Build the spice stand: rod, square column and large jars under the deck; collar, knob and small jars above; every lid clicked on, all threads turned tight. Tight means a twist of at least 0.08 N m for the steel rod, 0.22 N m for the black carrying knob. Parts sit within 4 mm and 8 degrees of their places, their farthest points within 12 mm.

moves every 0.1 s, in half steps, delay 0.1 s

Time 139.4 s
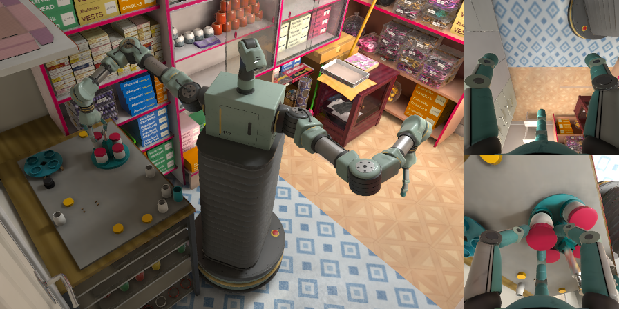C544 R354785572500600500592500461043t500471645i525516645m474514645e400702620 L660754486500600500406500535142t500582647i571459647m429459647e608705441

R502498501
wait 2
R502510501
R503522499
R503530499
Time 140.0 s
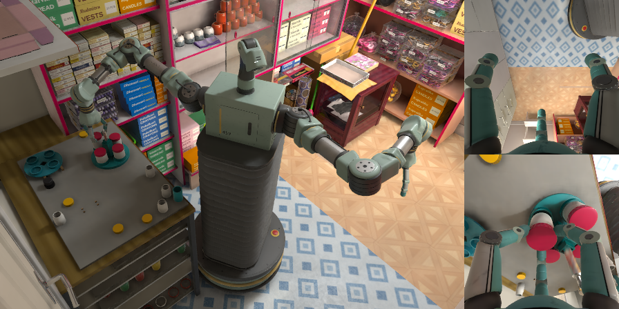C544 R354786572500600500592500461043t500471645i525516645m474514645e400702619 L660754486500600500406500535142t500582647i571459647m429459647e608705441

R502532501
R502528501
R501526503
R502516501
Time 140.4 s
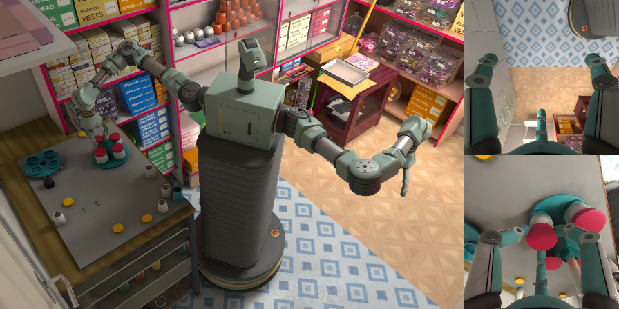C544 R354791572500600500592500461043t500471645i525516645m474514645e399704619 L660754486500600500406500535142t500582647i571459647m429459647e608705441

hold
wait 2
Rt500516494i480489491m520488491
R501496503t500501500i499500500m501500500
Rt500499500i501501500m499501500
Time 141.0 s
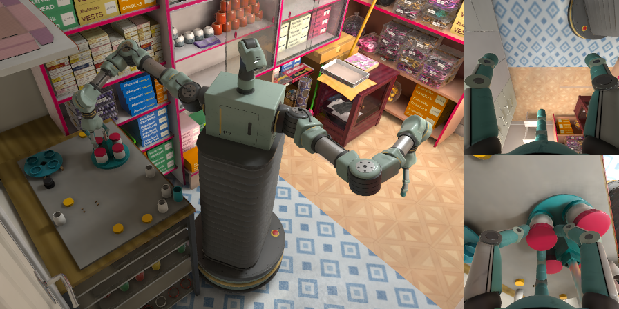C544 R354793572500600500592500461043t500470646i525516645m474514645e399705618 L660754486500600500406500535142t500582647i571459647m429459647e608705441

R501496503t500498500i502501500m499501500
R502496501t500497500i502501500m498501500
R502492501t500497500i502501500m498501500
R500486500
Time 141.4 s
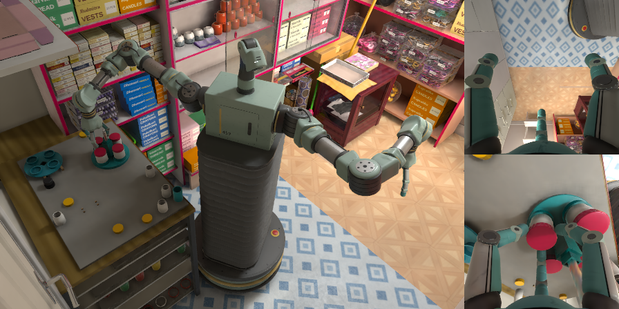C544 R354792572500600500592500461051t500466646i529518646m471516646e399705618 L660754486500600500406500535142t500582647i571459647m429459647e608705441

R499478502t500498500i502501500m498501500
R497466501t500498500i502501500
R492456498i502500501m498501501
R465448481i502500501m498501501
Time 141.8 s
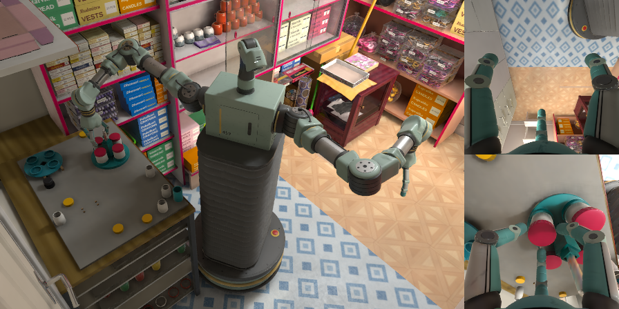C544 R354789572500600500592500461055t500464646i530519646m469517646e399704618 L660754486500600500406500535142t500582647i571459647m429459647e608705441

R433450464t500499501
R409466450m499501500
R401486446t500499500
R415502455
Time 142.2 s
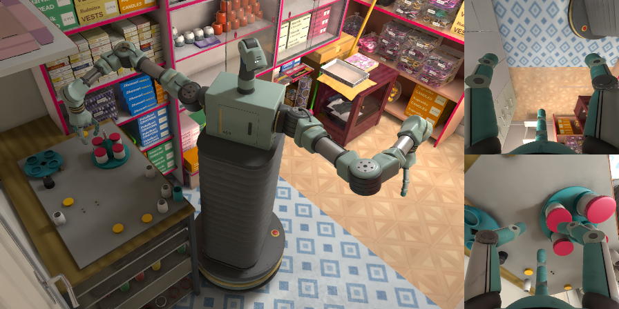C544 R344782566500600500592500461058t500463647i532519647m468518647e395704613 L661755486500600500406500535142t500582647i571459647m429459647e608705441

R436504467
R464502483
hold
hold
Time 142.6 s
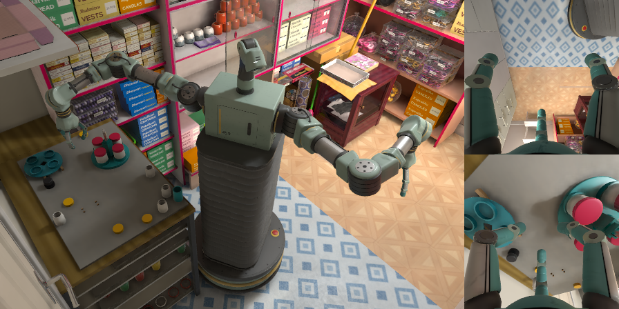C544 R333783561501600500592499461059t500462646i532519647m467519646e388710604 L660754486500600500406500535142t500582647i571459647m429459647e609705441

hold
hold
hold
B498497503
B492488509
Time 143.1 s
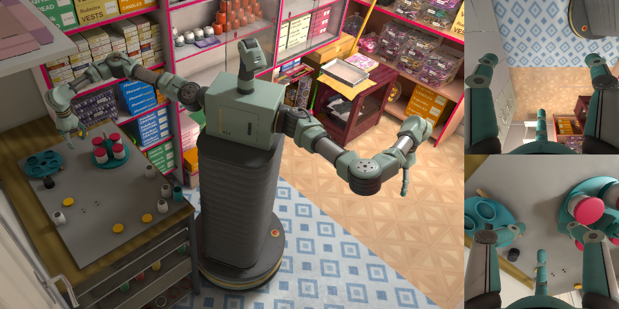C544 R333783561500600500592500461059t500462646i532519647m467519646e388710603 L660754486500600500406500535142t500582647i571459647m429459647e609705441

B483474519
B475461529
B469452536
B466447538
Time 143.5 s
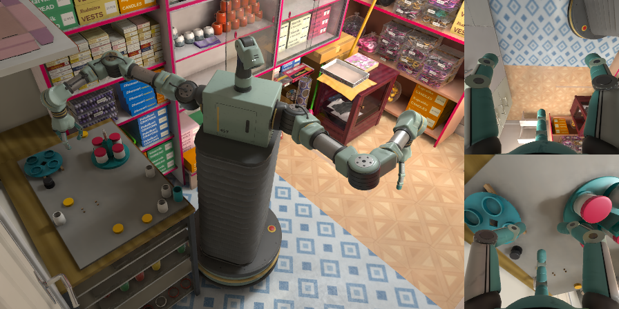C544 R328782559499600501594501465059t500462646i532519647m467519646e380710605 L659755499499600501405499531142t500582647i571459647m429459647e608705454

B467448538
B471453534
B477464527
B485477517
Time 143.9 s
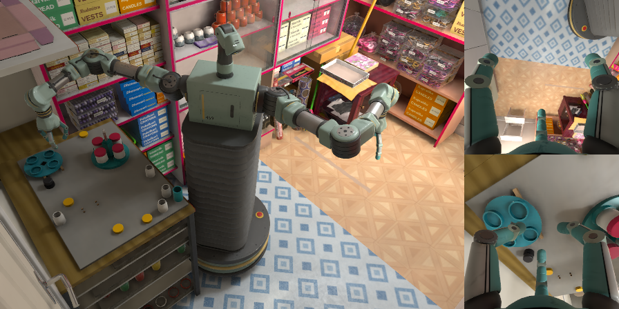C544 R310783560500600500597500476059t500462646i532519647m467519646e356710609 L645754538500600500402500520142t500582647i571459647m429459647e601705486

hold
hold
hold
hold
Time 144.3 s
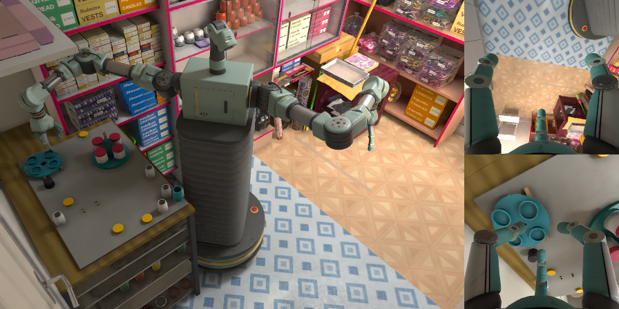C544 R308783559500600500598500478059t500462646i532519647m467519646e354710610 L643754543500600500402500518142t500582647i571459647m429459647e600705490

hold
hold
hold
hold
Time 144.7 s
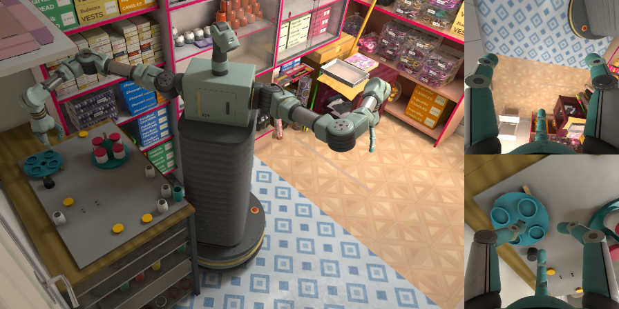C544 R308783558500600500598500478059t500462646i532519647m467519646e354710610 L643754543500600500402500518142t500582647i571459647m429459647e600705489

hold
R486506487500506500500t500498500i502501500m498501500
R467518476500512500500t500490500i509505500m491505500
R445532463500518500500t500482500i516509500m484509500
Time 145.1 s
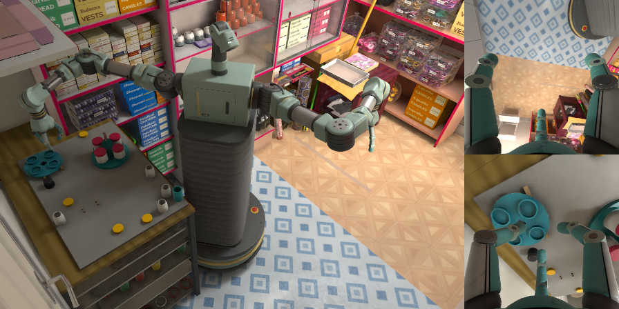C544 R307783558500600500597500477061t500461646i533519647m466519646e353712607 L643755543500600500402500518142t500582647i571459647m429459647e600705489

R437538457500522500500t500476500i522512500m479512500
R444534460500520500500t500475500i524514500m477513500
R459526469499516502500t500473500i524514500m477514500 L501498503
R477514483t500485500m484510499
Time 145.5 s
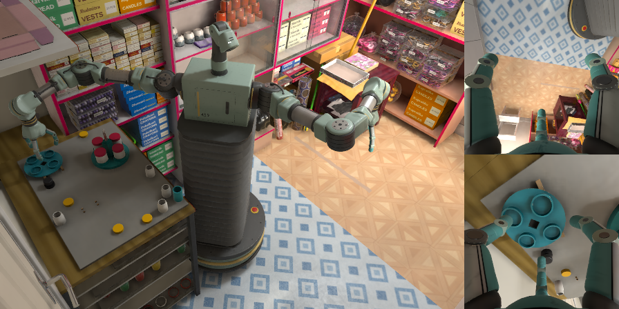C544 R298789552501600500595499467111t500436647i555531647m445531647e351719597 L643754543500600500402500518142t500582647i571459647m429459647e600705489

Rt500492500
Rt500496499
Rt500498500
hold
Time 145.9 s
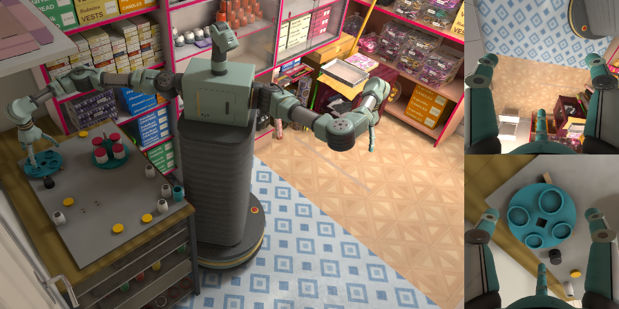C544 R295791549500600500593500464142t500418647i571541647m430541646e350721592 L643754543500600500402500518142t500582647i571459647m429459647e600705490

hold
hold
Rt500499499i501501499m498501500
Rt500491495i508505495m492504496
Rt500482488i517510489m484509490
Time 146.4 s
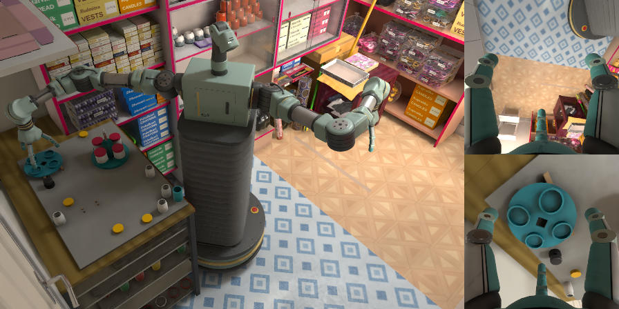C544 R295791549500600500593500464142t500418647i571541647m429542646e350721592 L643754543500600500402500518142t500582647i571459647m429459647e600705489

Rt500478483i521512484m479512484
Rt500482486i517510486m482510486
hold
Rm496502496
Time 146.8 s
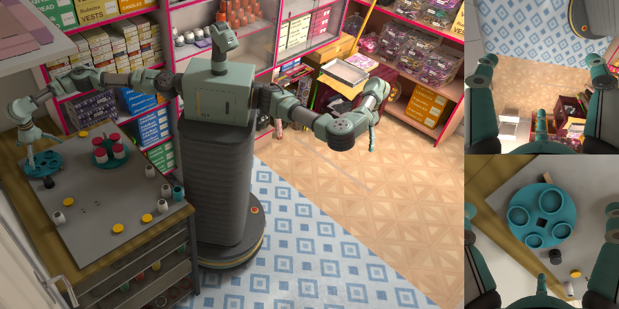C544 R295791549500600500593500464142t500395630i591553633m409553633e350721592 L643754543500600500402500518142t500582647i571459647m429459647e600705489

hold
Rt500500499
R502508501t500509506i492495505m508496505
R502530501t500502501i497498502m503499502
R503552499t500510506i486492510m514492510
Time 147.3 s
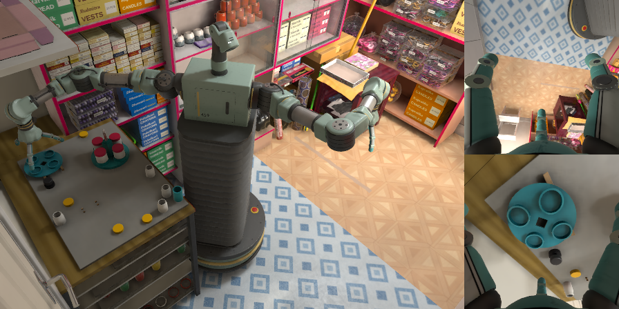C544 R295791549500600500593500464142t500393629i593554630m407554630e350721592 L643754543500600500402500518142t500582647i571459647m429459647e600705489

R503566499t500505504i496497503m504497503
R503564499t500504504i497498502
R502556501500500500500t500501502i499500500m501500500
R502546501t500501501i494497504m506497504
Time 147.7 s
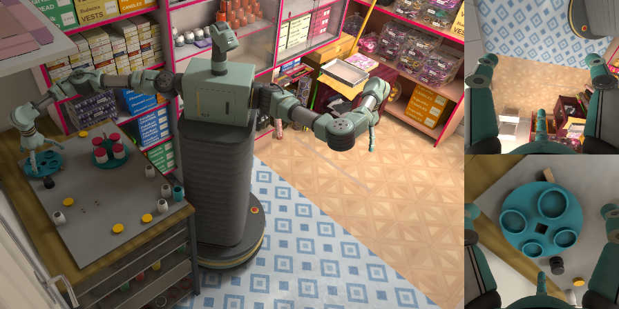C544 R295800549500600500593500464142t500401635i585549636m415549636e350724590 L643754543500600500402500518142t500582647i571459647m429459647e600705489

R502540501t500511506i480489510m520489510
R502530501t500502501i501500499m499500499
Rt500499500
Ri510506494m490506494
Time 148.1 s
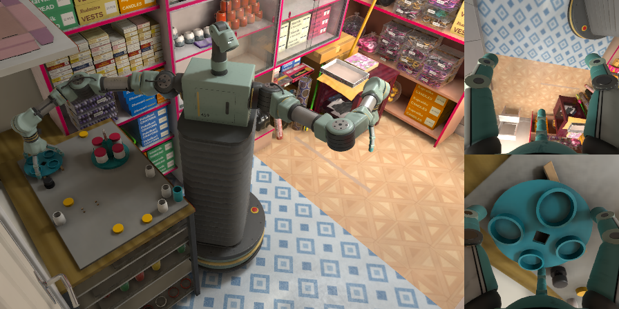C544 R295808549500600500593500464142t500407639i576544642m424544642e350727588 L643754543500600500402500518142t500582647i571459647m429459647e600705489

Ri504503497m496503497
Ri501501499m499501499
hold
Rt500506504i497498503m503498503
Rt500513509i491494508m509494508
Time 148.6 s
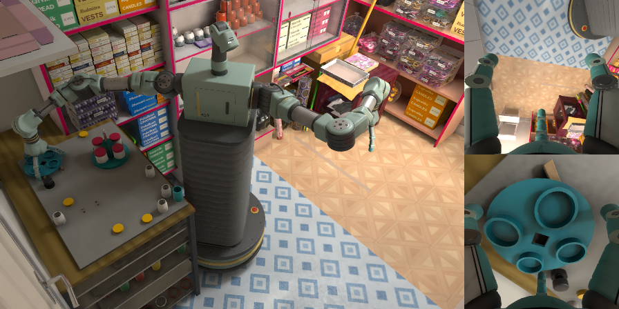C544 R295809549500600500593500464142t500403637i584549636m416549636e350728587 L643754543500600500402500518142t500582647i571459647m429459647e600705489

Rt500512508i491494508m510494508
Rt500506504i493496506
Rt500499498i498499500m502499500
Rt500503500i493496502m507496502
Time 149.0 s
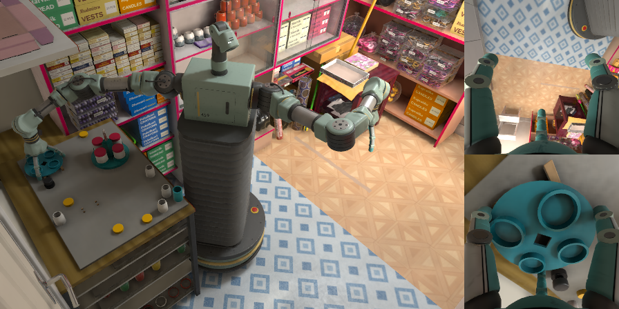C544 R295809549500600500593500464142t500413644i578545643m422545643e350728587 L643754543500600500402500518142t500582647i571459647m429459647e600705489

Rt500508502i488493504m512493504
hold
R501492503i489495504
R501472503
R501446503
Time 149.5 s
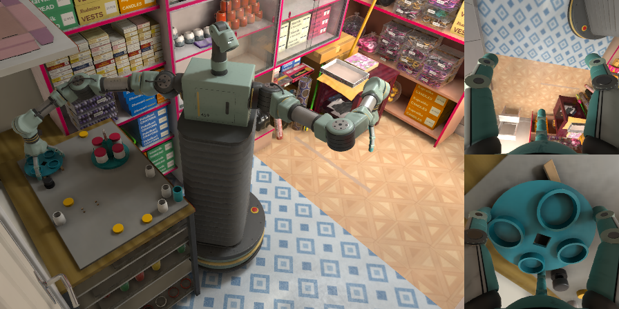C544 R295809549500600500593500464142t500414643i576543642m424543642e350728587 L643754543500600500402500518142t500582647i571459647m429459647e600705489

R502410501
R502384501
R502366501
R502360501
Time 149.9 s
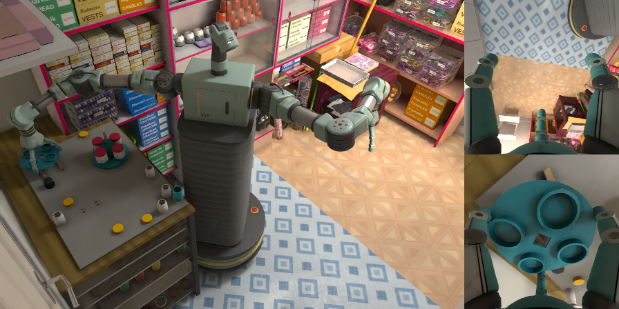C544 R295795549500600500593500464142t500414643i576543642m424543642e350724591 L643754543500600500402500518142t500582647i571459647m429459647e600705489

R501360503
R503364504
R503374504
R503388504
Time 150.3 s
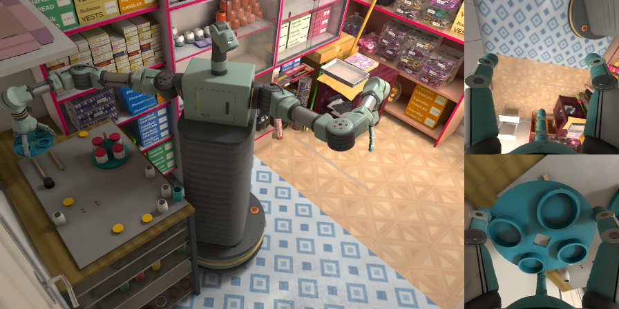C544 R295774549500600500593500464142t500414643i576543642m424543642e350719593 L643754543500600500402500518142t500582647i571459647m429459647e600705489

R502412501
R502434501
R501460503
hold
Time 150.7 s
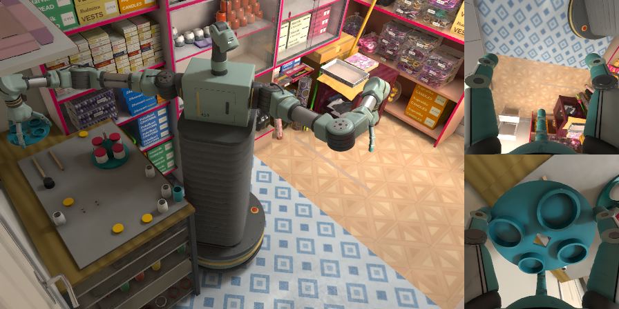C544 R295760548500600500593500464142t500414643i576543642m424543642e350719590 L643754543500600500402500518142t500582647i571459647m429459647e600705489

hold
Ri491494504m510494504
hold
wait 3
B498507497
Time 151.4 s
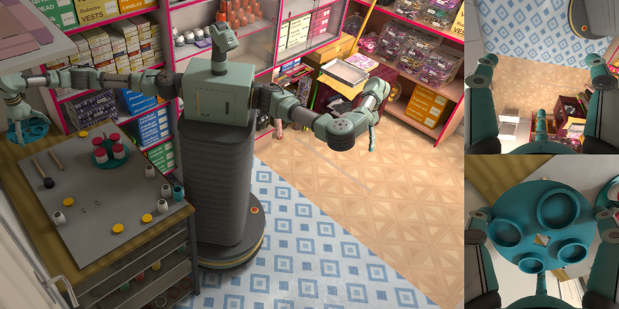C544 R295759549500600500593500464142t500414643i577543642m424543642e350719589 L643754543500600500402500518142t500582647i571459647m429459647e600705489

Rt500508503i490495504m509495504 B496519492
B493534485
R516486503 B491546480
B489556475
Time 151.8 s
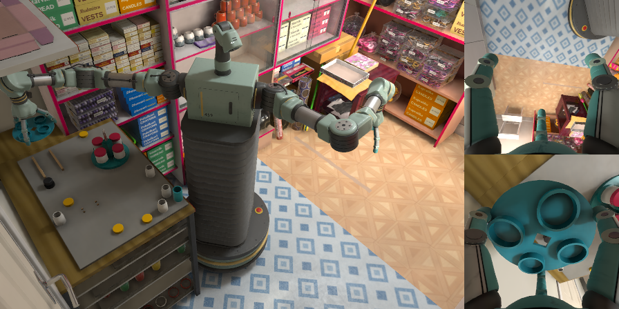C544 R302760554501600500592499461142t500414643i576543642m424543642e357718592 L650753539501600500402501521142t500582647i571459647m429459647e605705488

B488564472
B487567470
B487567471
B488563472
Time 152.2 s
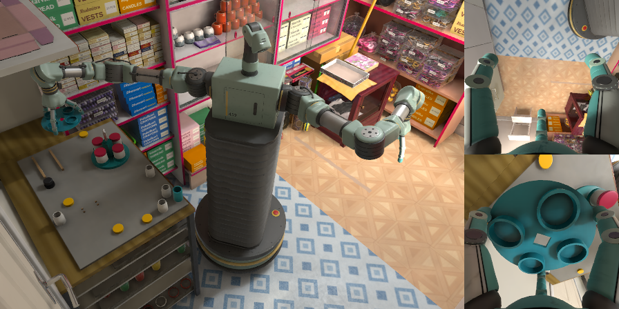C544 R328758569500600500589500454142t500414643i576543642m424543642e382718603 L673755527500600500404500528142t500582647i571459647m429459647e623705480

B490556475
B491546479
B493534485
B496520492
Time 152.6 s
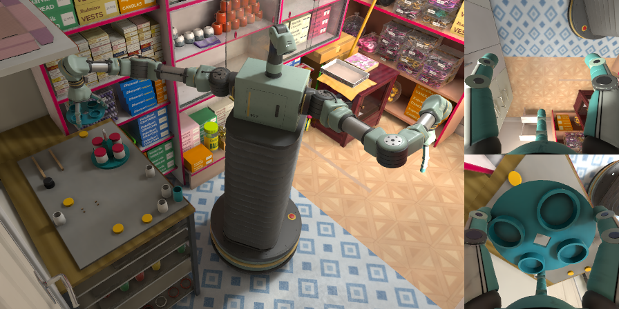C544 R349758580499600500586500449142t500414643i576543642m424543642e407719610 L691755516499600500406499534142t500582647i571459647m429459647e638705471

hold
hold
hold
hold
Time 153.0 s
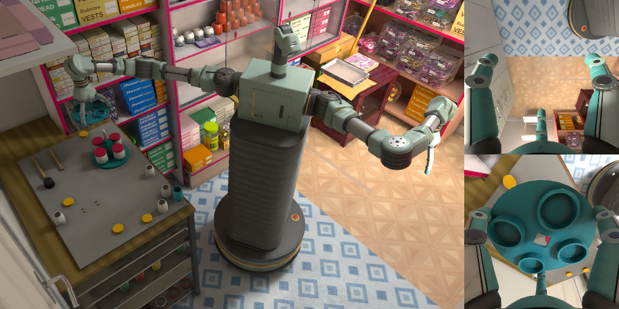C544 R351759581500600500585500448142t500414643i576543642m424543642e412719611 L692754514500600500406500535142t500582647i571459647m429459647e641705469

hold
hold
hold
hold
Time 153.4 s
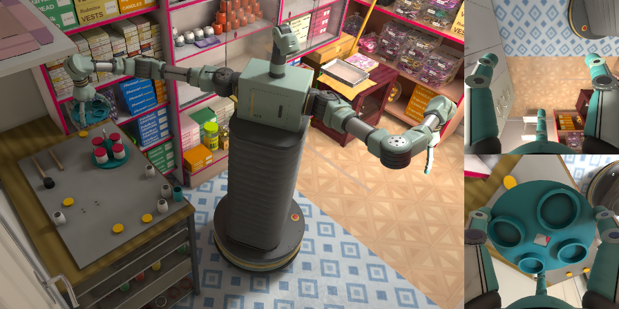C544 R352758581500600500585500448142t500414643i576543642m424543642e412719612 L693755514500600500406500535142t500582647i571459647m429459647e641705469

hold
hold
Rt500509503i492495504m509494504
hold
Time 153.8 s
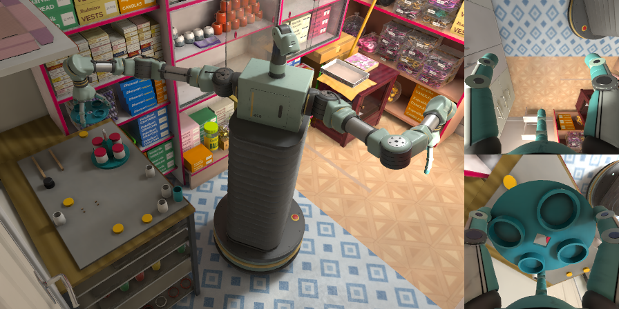C544 R351759581500600500585500448142t500414643i576543642m424543642e412719611 L693754514500600500406500535142t500582647i571459647m429459647e641705469

hold
R517502488
R530510474
R549522457
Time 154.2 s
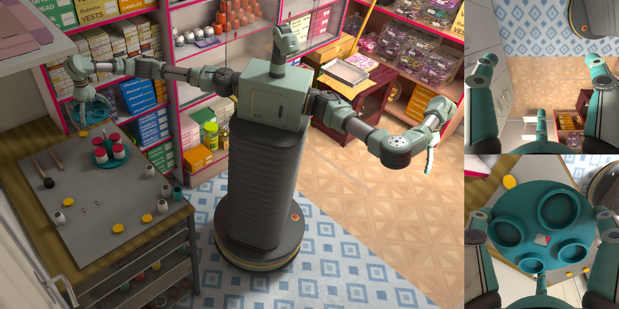C544 R352759580500600500585500448142t500414644i577543642m424543642e412719612 L693754514500600500406500535142t500582647i571459647m429459647e641705469

R563528446500502500500
R567528443
R562526448
R550520460
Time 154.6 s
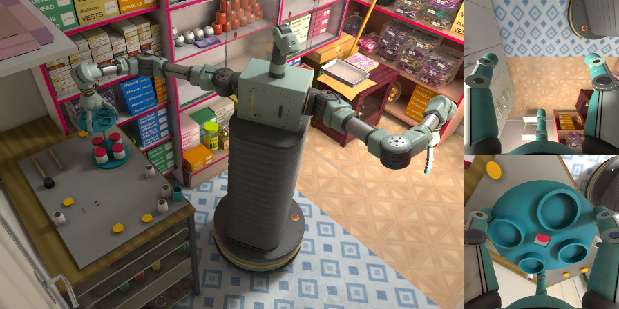C544 R361764572499600500585501447142t500415644i577543642m424543642e414718617 L693754514500600500406500535142t500582647i571459647m429459647e641705469

R538516472
R523508484
hold
hold
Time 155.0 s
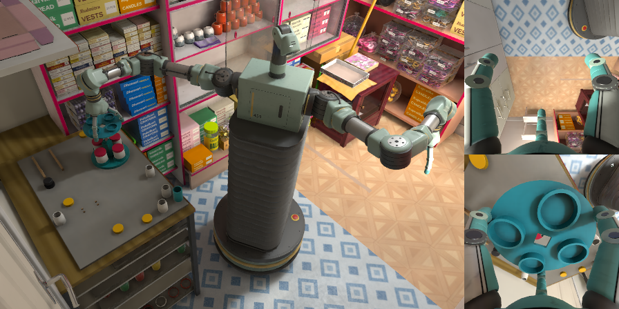C544 R367767567500600500585500447142t500415644i577543642m424543642e414717618 L693754514500600500406500535142t500582647i571459647m429459647e641705469

hold
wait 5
R501508503
R499522502
R499536502
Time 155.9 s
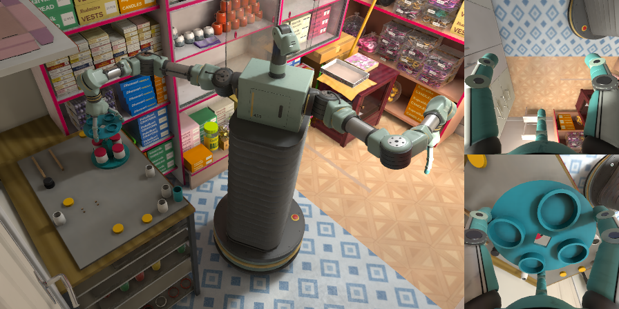C544 R367767567500600500585500447142t500415644i577543642m424543642e414717618 L693754514500600500406500535142t500582647i571459647m429459647e641705469

R499544502i491495504m508495504
R501554503
R503560504
R503562504
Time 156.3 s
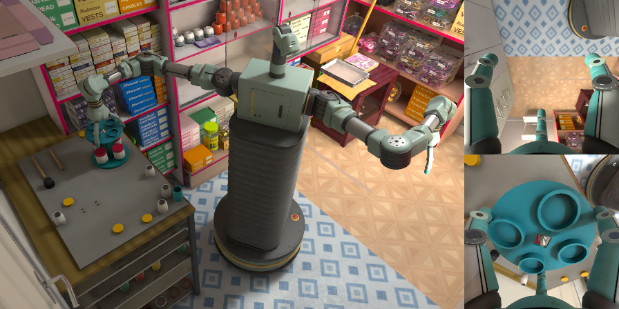C544 R366775567500600500585500447142t500415644i577544642m423544642e414717618 L693754514500600500406500535142t500582647i571459647m429459647e641705469

R502554501
R502536501
hold
hold
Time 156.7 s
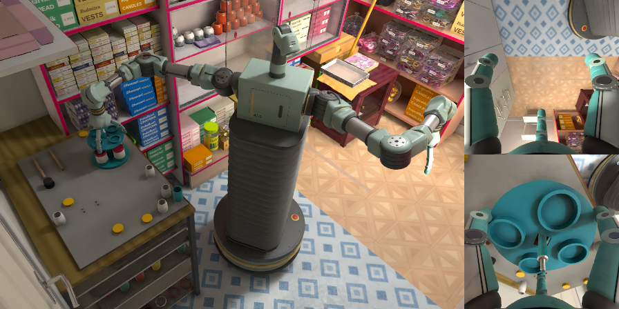C544 R367784567500600500585500447142t500415644i577544642m423544642e414718618 L693754514500600500406500535142t500582647i571459647m429459647e641705469

hold
R504496502500502500500
hold
R502496501
hold
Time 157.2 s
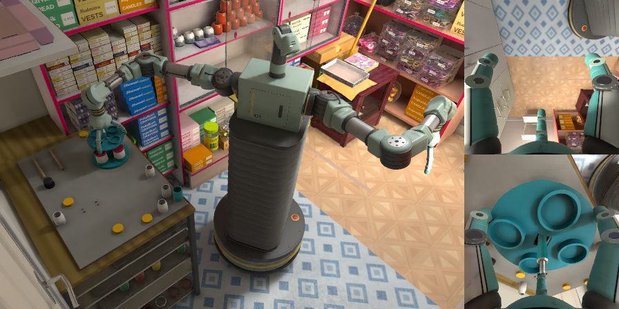C544 R367784567500600500585500447142t500415644i577544642m423544642e414718618 L693754514500600500406500535142t500582647i571459647m429459647e641705469

hold
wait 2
R501500503
R501504503
R501510503
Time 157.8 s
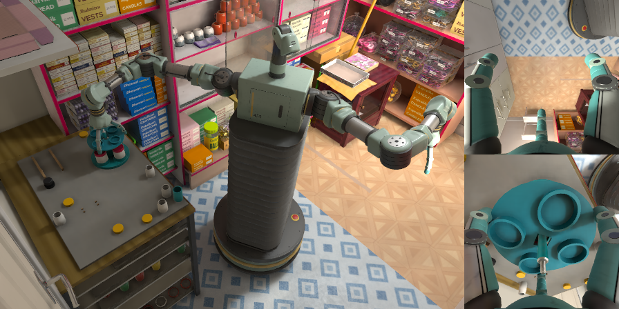C544 R366785567500600500584500447142t500415644i577544642m423544642e414718618 L693754514500600500406500535142t500582647i571459647m429459647e641705469

R503510504
R503512504
R504510502
R502510501
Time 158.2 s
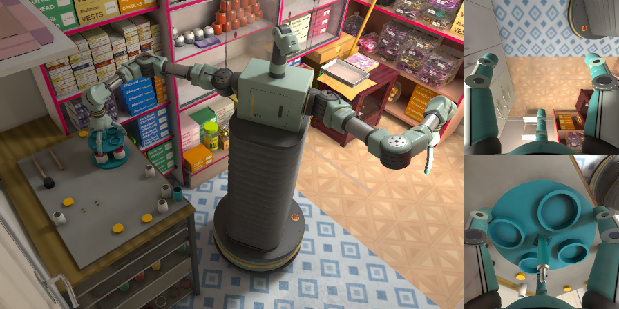C544 R366787567500600500584500446142t500415644i577544642m423544642e414719618 L693754514500600500406500535142t500582647i571459647m429459647e641705469

R502510501
hold
hold
hold
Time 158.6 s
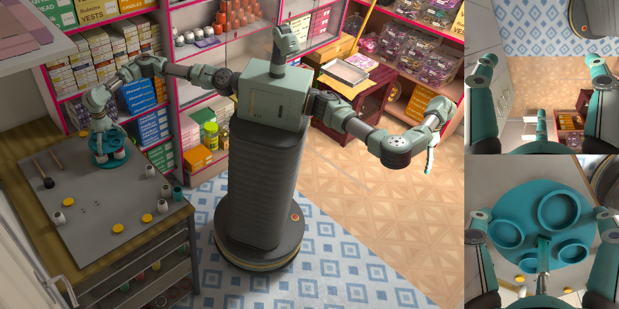C544 R367789567500600500584500447142t500415644i576544642m423544642e414719618 L693754514500600500406500535142t500582647i571459647m429459647e641705469

Rt500506502i493496503m507497503
R502494501t500502501i498499501m502499501
Rt500499500i501500500m499500500
R502492501t500498499i502501499m498501499
R502492501t500497498i503501498m497501498
R502492501t500496497i503502497m497502497
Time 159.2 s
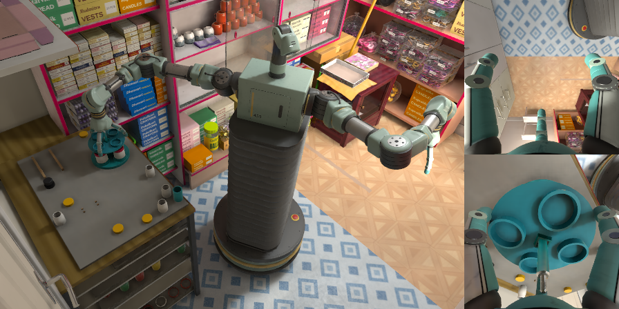C544 R367788567500600500584500447142t500413643i578545641m421545641e414719618 L693754514500600500406500535142t500582647i571459647m429459647e641705469

R501488503t500494496
R501484503t500494497m498501499
R501474503t500495498i502501499m498501499
R504468502
